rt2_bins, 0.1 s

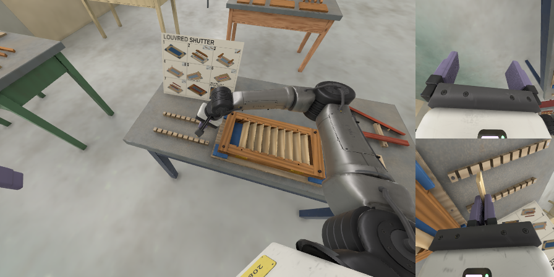R 529 -214 94, 32 26 -91, 69 59 41, 5. L 501 323 290, 0 0 -100, 0 -100 0, 94. Base. Head -33 60. Camera 216 -36 591, 42 -27 -87, -55 -84 0

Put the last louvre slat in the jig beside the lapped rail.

0 114 115 128 134 121 128 255 128 128 128 128 128 128 0 128 128 128 128 128
